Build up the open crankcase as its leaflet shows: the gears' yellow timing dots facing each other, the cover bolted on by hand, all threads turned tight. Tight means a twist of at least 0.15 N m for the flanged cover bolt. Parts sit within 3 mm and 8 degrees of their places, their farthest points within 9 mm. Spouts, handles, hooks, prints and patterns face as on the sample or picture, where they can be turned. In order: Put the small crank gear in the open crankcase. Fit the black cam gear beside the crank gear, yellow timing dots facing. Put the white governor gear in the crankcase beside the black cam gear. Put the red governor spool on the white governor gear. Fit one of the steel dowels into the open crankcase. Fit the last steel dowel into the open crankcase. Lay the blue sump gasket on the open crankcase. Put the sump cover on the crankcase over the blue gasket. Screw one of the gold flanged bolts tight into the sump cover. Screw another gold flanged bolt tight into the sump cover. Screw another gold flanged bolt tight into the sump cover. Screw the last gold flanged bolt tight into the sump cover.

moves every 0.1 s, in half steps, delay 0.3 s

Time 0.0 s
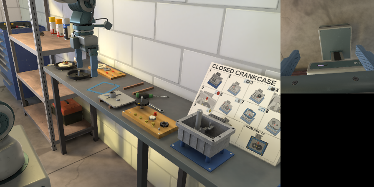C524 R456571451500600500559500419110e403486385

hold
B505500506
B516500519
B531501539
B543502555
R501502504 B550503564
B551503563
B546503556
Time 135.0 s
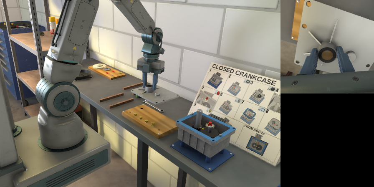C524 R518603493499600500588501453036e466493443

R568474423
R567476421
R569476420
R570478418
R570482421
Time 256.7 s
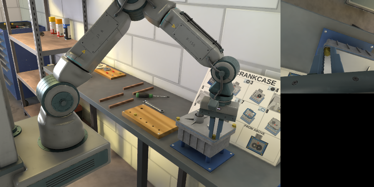C524 R566614417500600500421500561012e498514454

R500500500500524500500
hold
hold
R500500500500500500510
hold
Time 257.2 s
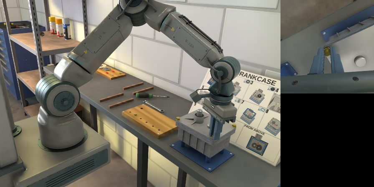C524 R566614417500600500469500595012e499517458

hold
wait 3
R500500500500476500500
R500500500500434500500
R500500500500402500500
R500500500500390500500
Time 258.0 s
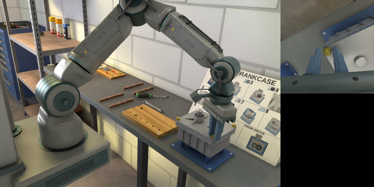C524 R566614418500600500463500593022e499517458

R500500500500390500500
R500498500500390500500
R500498500500390500500
R500500500500390500500
R500500500500390500500
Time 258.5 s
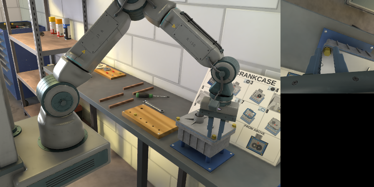C524 R566614417500600500403500524022e497511448

R499500498500390500500
R499500498500390500500
R500500500500390500500
R500498500500390500500
R500500500500390500500
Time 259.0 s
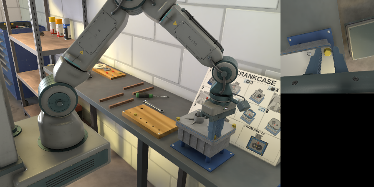C524 R566614417501600500428500430022e496507438

R500500500500390500500e497496474
R500500500500390500500
R500500500500390500500
R500500500500392500500
R500500500500392500500
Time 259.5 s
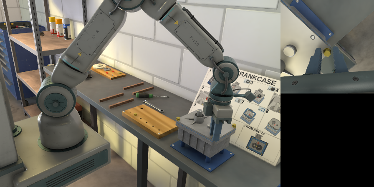C524 R566614417501600500521500402022e495505430

R500498500500390500500
R500498500500390500500
R500500500500390500500
R500500500499390498500
R500500500499390498500
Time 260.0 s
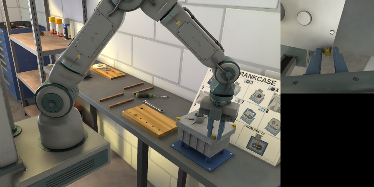C524 R566614417500600500593500465022e494504422

R500500500500390500500
R500500500500390500500
R500500500500414500500
R498500501500458500500
R500500500500488500500
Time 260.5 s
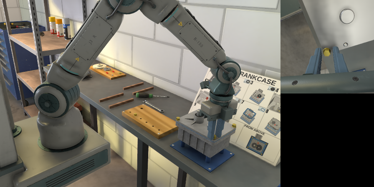C524 R566614417501600500580499560022e494505414

hold
R500500500500502500487
hold
hold
R500500500500500500500
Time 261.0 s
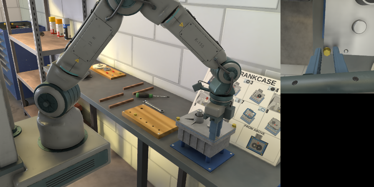C524 R566614417501600500567500574012e494505412

R500500500500524500496
R498500501500566500500
R498500501500598500500
R500500503500608500500
R501500502500610500500
R501500502500610500500
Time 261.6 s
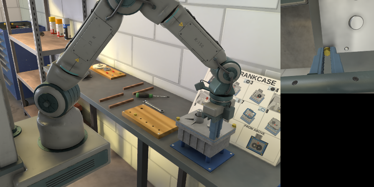C524 R566614417501600500581499558012e494505414

R501500502500610500500
R501500502502610499500
R501500502502610499500
R501500502502610499500
R501500502502610499500
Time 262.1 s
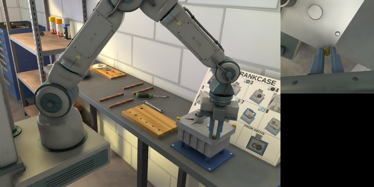C524 R566614417500600500589499454012e494504423

R501500502502612499500
R501500502502612499500
R503500500502610499500e505508537
R503500500502610499500
R503500500500610500500
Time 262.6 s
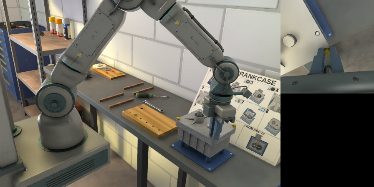C524 R566614417500600500508500400012e495505431

R503500500500610500500
R503500500502610499500
R502500499502610499500
R502500499500610500500
R502500499500610500500
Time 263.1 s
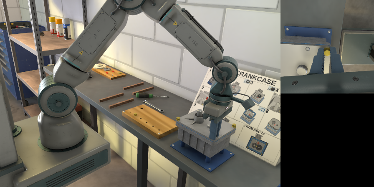C524 R566614417500600500420500440012e496508441

R502500499499610498500
R502500499500610500500
R500500500500610500500
R500500500499610498500
R500500500500610500500
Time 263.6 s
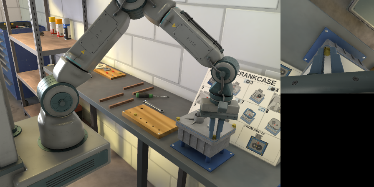C524 R566614417500600500406500535012e497512450

R500500500500586500500
R500500500499544498500
hold
R500500500500500500500
hold
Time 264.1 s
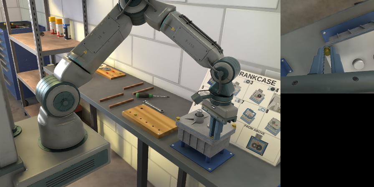C524 R566615417500600500468500595012e499517458

hold
R500500500500500500510
hold
hold
hold
R500500500500476500500
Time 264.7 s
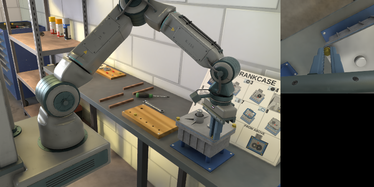C524 R566615417500600500469500595022e499517458

R500500500500432500500
R499500498499402498500
R499500498499392498500e494478468
R500500500500390500500
R500500500500390500500
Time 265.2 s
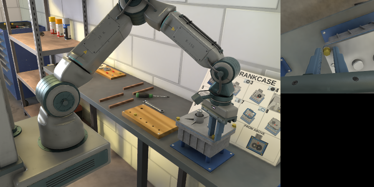C524 R566615418500600500441500581022e498514454

R502498499500390500500
R500498500500390500500
R501498502500390500500
R500500500500390500500
R499500498500390500500
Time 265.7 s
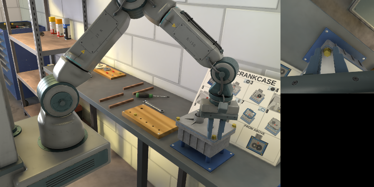C524 R566615417501600500400501494022e496509444

R499500498500390500500
R500500500500390500500
R500500500500390500500
R500500500499390498500
R500498500499390498500
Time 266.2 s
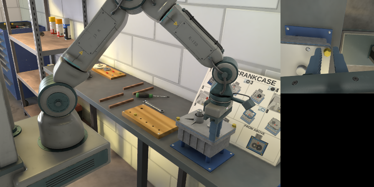C524 R566615417501600500452501412022e495506435

R498498501500390500500
R500500500498390501500
R500500500498390501500
R500500500500390500500
R500500500500390500500
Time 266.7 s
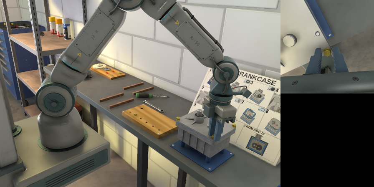C524 R566614417501600500549500413022e495505426

R500500500500390500500
R500500500500390500500
R500500500500392500500
R500500500500392500500e496502477
R500500500500390500500
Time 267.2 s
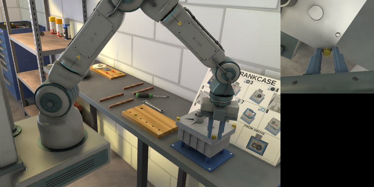C524 R566615417500600500600500494022e494504418

R500500500500414500500
R499500498500456500500
hold
hold
R501500502500502500487
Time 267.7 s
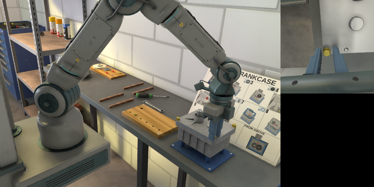C524 R566615417501600500568500573022e494505412

hold
R500500500
hold
R500500500500524500500
R500500500502566499496
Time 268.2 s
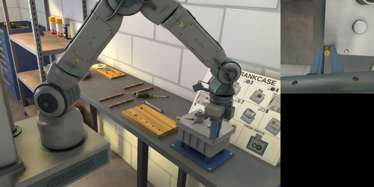C524 R566615417500600500567500574012e494505413

R500500500502598499500
R501500502500610500500
R501500502500610500500
R501500502502610499500
R501500502502610499500
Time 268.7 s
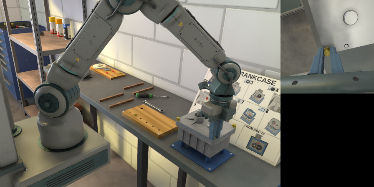C524 R566615417500600500595500532012e494505417

R501500502500610500500
R501500502500610500500
R501500502502610499500
R501500502502610499500
R501500502500610500500
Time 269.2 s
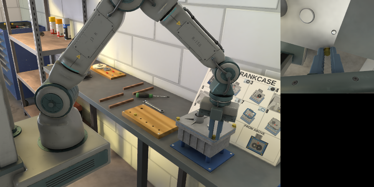C524 R566615417500600500578500437012e494505425

R501500502500610500500
R503500500500610500500
R503500500500610500500
R503500500500610500500
R503500500500610500500
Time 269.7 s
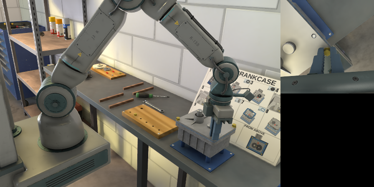C524 R566615417500600500488500401012e495506433

R503500500500610500500
R502500499500610500500e506514542
R502500499500610500500
R502500499500610500500
R502500499500610500500
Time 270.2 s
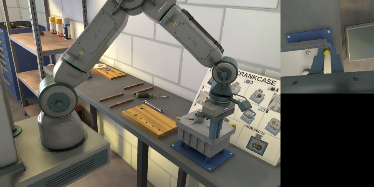C524 R566615417500600500410500457012e496509443

R502500499500612500500
R500500500500612500500
R500500500500610500500
R500500500500610500500
R500500500500586500500
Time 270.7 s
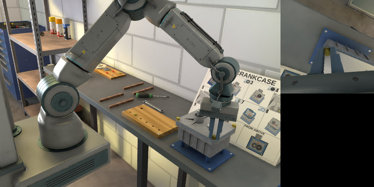C524 R566615417500600500416500554012e498513453

R500500500500542500500
R500500500500512500500
hold
hold
R500500500500498500510
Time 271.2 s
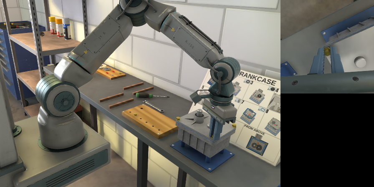C524 R566615417500600500469500595012e499517458

hold
hold
hold
R500500500500476500500
R500500500500434500500
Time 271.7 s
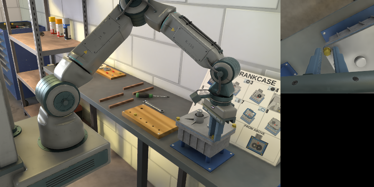C524 R566615417500600500469500595022e499517458

R499500498500402500500
R499500498500392500500
R500500500500390500500
R500498500500390500500
R500498500499390498500
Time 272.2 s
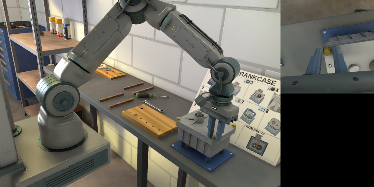C524 R566615417500600500426500568022e498513452

R500500500500390500500
R500500500500390500500e497488468
R500500500500390500500
R500500500500390500500
R500500500500390500500
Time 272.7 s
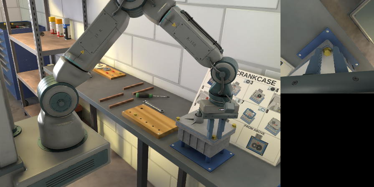C524 R566615417500600500403500474022e496508442

R500498500500390500500
R500498500500390500500
R500500500500390500500
R500500500500390500500
R500500500500390500500
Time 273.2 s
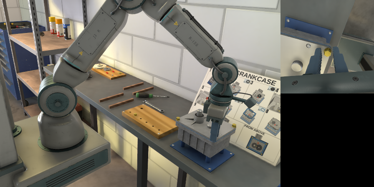C524 R566615417501600500471500404022e495506433

R500500500500390500500
R500500500500390500500
R500500500500390500500
R500500500499392498500
R500500500499392498500
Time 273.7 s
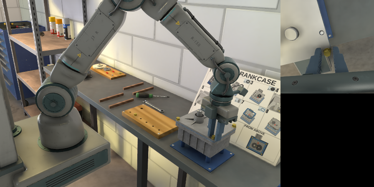C524 R566615417500600500565500424022e495505425

R500500500500390500500
R500500500500390500500
R500500500500390500500
R498500501500390500500
R500500500500414500500
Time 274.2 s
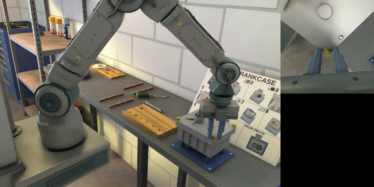C524 R566615417501600500599499514022e494505416

R499500498500456500500
hold
hold
R500500500500502500487
hold
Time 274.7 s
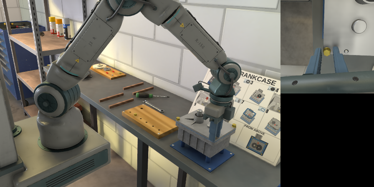C524 R566615417500600500566500575022e494505412

hold
hold
hold
hold
hold
hold
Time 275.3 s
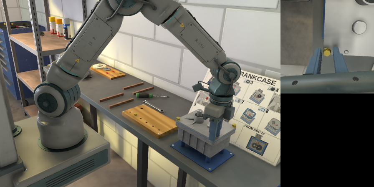C524 R566615417500600500567500574012e494505412

R500500500500524500496
R500500500500566500500
R500500500500598500500
R501500502500610500500
R501500502500610500500
R501500502500610500500
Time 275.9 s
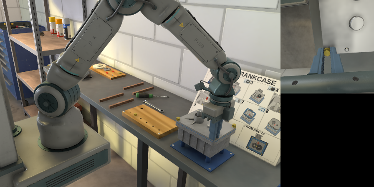C524 R566615417500600500587500550012e494505415

R501500502500610500500e501500538
R501500502500610500500
R500500500500610500500
R500500500500610500500
R500500500500610500500
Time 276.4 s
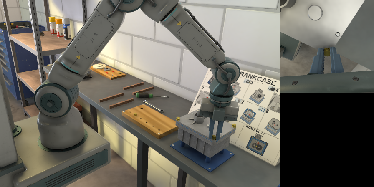C524 R566615417500600500588500453012e495505424

R500500500500610500500
R501500502500610500500
R501500502500610500500
R501500502500610500500
R500500500500610500500
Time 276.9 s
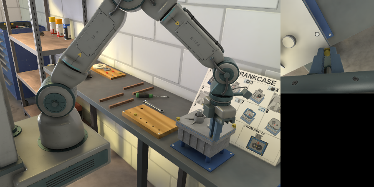C524 R566615417500600500508500400012e495506432

R500500500500610500500
R500500500500610500500
R500500500500610500500
R500500500500610500500
R500500500500610500500
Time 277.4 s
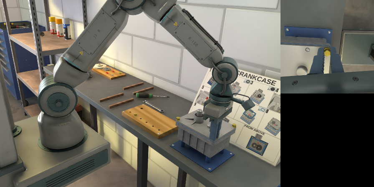C524 R566615417500600500420500440012e496508441

R500500500500610500500
R500500500500610500500
R500500500500610500500e507524543
R500500500500610500500
R500500500500608500500
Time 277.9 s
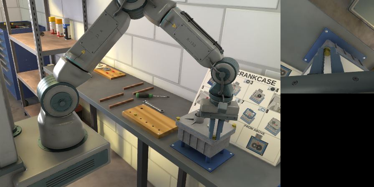C524 R566615417500600500407500536012e497512450

R500500500500584500500
R500500500500544500500
hold
hold
R500500500500498500510
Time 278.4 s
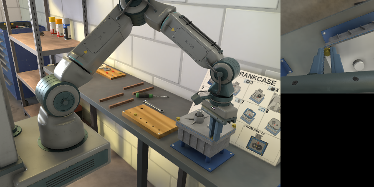C524 R566615417500600500468500595012e499517459

hold
hold
hold
R500500500500494500500
R500500500500458500500
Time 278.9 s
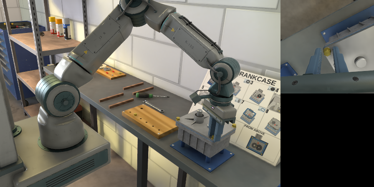C524 R566615417500600500469500595022e499517459

R500500500500416500500
R502500499500396500500
R500500500500394500500
R500500500499394498500
R498498501500392500500
